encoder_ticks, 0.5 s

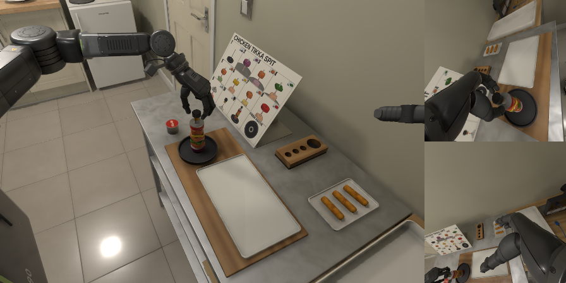R joints 91 56 -41 98 -98 90 -84, 504 -257 504, 28 77 -57, 81 -51 -29, 96, tips 15 -12 123, 21 106 124, 4 106 125, -13 107 122, -28 104 102. L joints 93 51 -95 79 114 -58 -39, 547 246 192, 0 1 -100, -50 87 1, 38, tips 16 -20 124, 24 -73 125, 7 -74 125, -10 -41 59, -22 -40 53. Torso joints 388. Camera 189 -271 675, 45 55 -70, 78 -62 2
3080,2687,1578,3160,932,3071,1094,96,15,-12,123,21,106,124,4,106,125,-13,107,122,-28,104,102,3104,2631,973,2950,3347,1389,1603,38,16,-20,124,24,-73,125,7,-74,125,-10,-41,59,-22,-40,53,388

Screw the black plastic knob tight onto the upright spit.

3079,2687,1578,3158,931,3071,1094,96,15,-12,123,21,106,124,4,106,125,-13,107,122,-28,104,102,3250,2654,776,3166,2919,1506,2465,39,15,-20,124,24,-73,125,7,-74,125,-10,-40,65,-21,-40,58,388
